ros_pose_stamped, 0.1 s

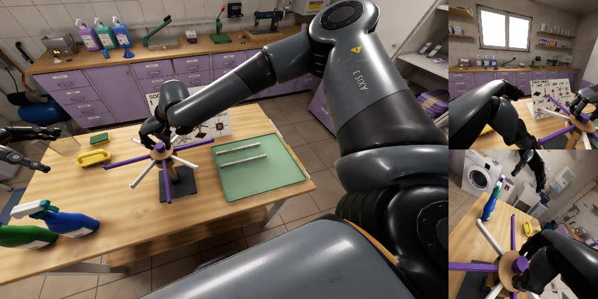R 539 68 283, 1 -1 -100, 49 87 0, 41, tips 17 18 123, 26 76 125, 6 75 125, -13 40 66. L 538 333 378, 7 -69 -72, -99 7 -16, 96, tips 17 13 122, 29 -106 123, 6 -107 125, -18 -107 121. Base. Head -20 52. Camera 121 -26 716, 58 -21 -78, -34 -94 0
right_pose: {position: {x: 0.5393, y: 0.0676, z: 0.2827}, orientation: {x: 0.251, y: 0.968, z: -0.003, w: 0.004}}
right_gripper: {position: 0.0411}
right_thumb: {thumb_x: 0.0168, thumb_y: 0.0179, thumb_z: 0.1235}
right_index: {index_x: 0.0262, index_y: 0.0757, index_z: 0.1250}
right_middle: {middle_x: 0.0056, middle_y: 0.0753, middle_z: 0.1247}
right_ring: {ring_x: -0.0131, ring_y: 0.0404, ring_z: 0.0664}
left_pose: {position: {x: 0.5385, y: 0.3330, z: 0.3781}, orientation: {x: 0.611, y: -0.697, z: 0.304, w: 0.220}}
left_gripper: {position: 0.0960}
left_thumb: {thumb_x: 0.0169, thumb_y: 0.0126, thumb_z: 0.1220}
left_index: {index_x: 0.0291, index_y: -0.1060, index_z: 0.1235}
left_middle: {middle_x: 0.0056, middle_y: -0.1069, middle_z: 0.1246}
left_ring: {ring_x: -0.0180, ring_y: -0.1070, ring_z: 0.1210}
base: {forward: 0.0000, left: 0.0000, turn_left: 0.000}
head: {pan: -0.350, tilt: 0.900}

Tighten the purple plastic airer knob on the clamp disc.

right_pose: {position: {x: 0.5408, y: 0.0686, z: 0.2837}, orientation: {x: 0.122, y: 0.993, z: -0.002, w: 0.004}}
right_gripper: {position: 0.0410}
right_thumb: {thumb_x: 0.0168, thumb_y: 0.0181, thumb_z: 0.1235}
right_index: {index_x: 0.0261, index_y: 0.0764, index_z: 0.1250}
right_middle: {middle_x: 0.0056, middle_y: 0.0752, middle_z: 0.1246}
right_ring: {ring_x: -0.0132, ring_y: 0.0405, ring_z: 0.0661}
left_pose: {position: {x: 0.5386, y: 0.3332, z: 0.3780}, orientation: {x: 0.611, y: -0.697, z: 0.304, w: 0.220}}
base: {forward: 0.0002, left: 0.0000, turn_left: 0.000}
